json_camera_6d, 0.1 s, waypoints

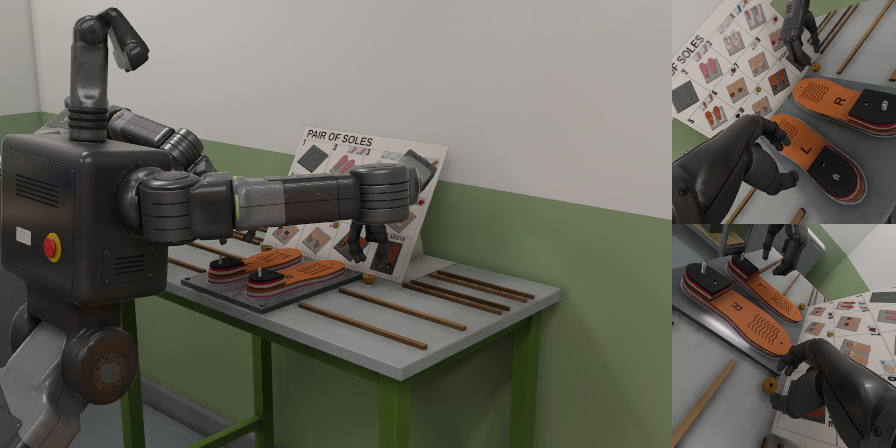R 69 72 1757, 1 97 26, -72 -17 67, 34, tips 15 22 124, 24 71 125, 6 71 125, -10 40 66, -21 39 60. L -216 28 1807, 0 97 26, -92 11 -38, 38, tips 15 -20 125, 24 -73 126, 7 -73 126, -10 -40 66, -21 -39 59. Base. Camera 582, -1 -97 -26
{"right": {"position": [0.069, 0.072, 1.757], "rotation": [-0.690, 0.196, -0.697, -0.724, -0.171, 0.668], "gripper": 0.034, "thumb": [0.015, 0.022, 0.124], "index": [0.024, 0.071, 0.125], "middle": [0.006, 0.071, 0.125], "ring": [-0.010, 0.040, 0.066], "little": [-0.021, 0.039, 0.060]}, "left": {"position": [-0.216, 0.028, 1.807], "rotation": [0.399, 0.234, -0.886, -0.917, 0.106, -0.385], "gripper": 0.038, "thumb": [0.015, -0.020, 0.125], "index": [0.024, -0.073, 0.126], "middle": [0.007, -0.073, 0.126], "ring": [-0.010, -0.040, 0.066], "little": [-0.021, -0.039, 0.059]}, "base": [0.000, 0.000, 0.000]}

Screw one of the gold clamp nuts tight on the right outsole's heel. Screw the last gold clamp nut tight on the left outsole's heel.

{"right": {"position": [0.070, 0.071, 1.757], "rotation": [-0.692, 0.193, -0.695, -0.721, -0.171, 0.671], "gripper": 0.034, "thumb": [0.015, 0.022, 0.124], "index": [0.024, 0.071, 0.125], "middle": [0.006, 0.071, 0.126], "ring": [-0.010, 0.041, 0.066], "little": [-0.021, 0.039, 0.060]}, "left": {"position": [-0.196, 0.016, 1.872], "rotation": [-0.050, 0.259, -0.965, -0.999, -0.006, 0.051], "gripper": 0.037, "thumb": [0.015, -0.022, 0.124], "index": [0.024, -0.072, 0.125], "middle": [0.007, -0.073, 0.125], "ring": [-0.010, -0.040, 0.066], "little": [-0.021, -0.039, 0.059]}, "base": [0.000, 0.000, 0.001]}
